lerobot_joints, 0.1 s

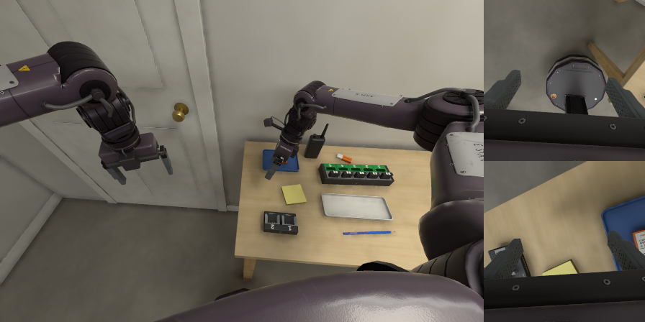R joints 87 49 -106 77 -64 25 67, 524 -245 90, -9 39 -92, 79 -53 -31, 110. L joints 108 34 -104 98 -84 14 153, 492 141 233, 0 0 -100, 0 -100 0, 110. Torso joints 765. Base. Camera 130 -21 670, 60 -17 -78, -27 -96 0
{"right_j1.pos": 87.0, "right_j2.pos": 48.9, "right_j3.pos": -106.3, "right_j4.pos": 77.4, "right_j5.pos": -64.3, "right_j6.pos": 24.5, "right_j7.pos": 67.1, "right_grip.pos": 100, "left_j1.pos": 107.9, "left_j2.pos": 33.6, "left_j3.pos": -104.2, "left_j4.pos": 98.1, "left_j5.pos": -83.9, "left_j6.pos": 13.9, "left_j7.pos": 153.4, "left_grip.pos": 100, "t1.pos": 764.9, "forward.pos": 0.0, "left.pos": 0.0, "turn_left.pos": 0.0}

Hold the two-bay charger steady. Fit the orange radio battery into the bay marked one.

{"right_j1.pos": 93.3, "right_j2.pos": 43.5, "right_j3.pos": -114.4, "right_j4.pos": 74.9, "right_j5.pos": -64.2, "right_j6.pos": 23.8, "right_j7.pos": 63.4, "right_grip.pos": 100, "left_j1.pos": 107.8, "left_j2.pos": 33.7, "left_j3.pos": -104.2, "left_j4.pos": 98.2, "left_j5.pos": -83.7, "left_j6.pos": 13.8, "left_j7.pos": 153.4, "left_grip.pos": 100, "t1.pos": 766.4, "forward.pos": -0.2, "left.pos": 0.2, "turn_left.pos": 0.0}
